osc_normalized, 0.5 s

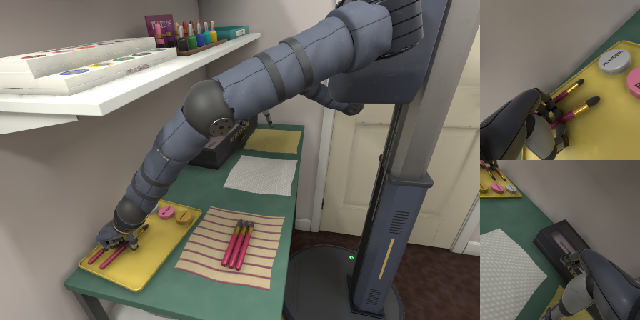R 384 -192 613, 0 0 -100, 99 16 0, 96, tips 15 -12 123, 21 106 124, 4 106 125, -13 107 122, -28 104 102. L 655 370 461, 4 0 -100, -99 16 -4, 2, tips 18 -34 106, 19 -59 108, 7 -44 66, -10 -40 59, -21 -40 53. Base. Camera 184 770 1021, 24 -83 -50, -97 -25 -6

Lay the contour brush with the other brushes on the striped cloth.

[0.000, 0.000, 0.000, 0.000, 0.000, 0.000, -1.00, 0.000, 0.000, 0.000, 0.000, 0.000, 0.000, 0.000, 0.000, 0.000, 0.000, 0.000, 0.000, 0.000, 0.000, 0.000, -0.001, -0.001, 0.106, 0.000, 0.000, 0.000, 1.00, 0.000, -0.006, 0.001, 0.000, 0.000, 0.000, 0.000, -0.007, -0.011, 0.000, 0.000, 0.000, 0.000, 0.000, 0.000, 0.000, 0.000, 0.000]
